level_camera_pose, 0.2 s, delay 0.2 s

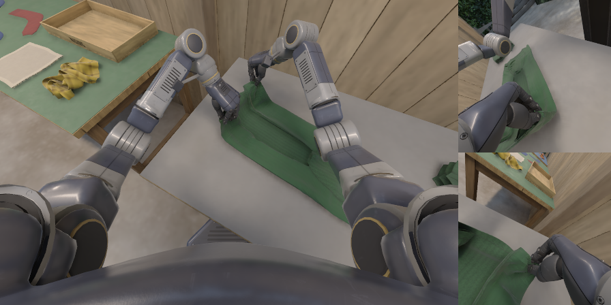R 103 472 568, 0 100 1, -72 -1 70, 0, tips 15 39 125, 21 52 126, 6 51 126, -13 47 122, -27 49 109. L -14 473 378, 0 100 0, -84 0 54, 0, tips 15 -39 125, 21 -50 126, 3 -48 124, -13 -47 122, -28 -49 109. Base. Head 0 62. Camera 569, 0 88 47, 100 0 0
R526618392500600501428499570000t500500500i500500500m500500500r500500500l500500500 L497618345500600500416500554000t500500500i500500500m500500500r500500500l500500500 B500500500 E500500

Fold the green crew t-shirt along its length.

R527616391500600500428500570001t505539479i498477489m499489494r500501500 L498616343500600499416500554000t505460478i497523489m502508495
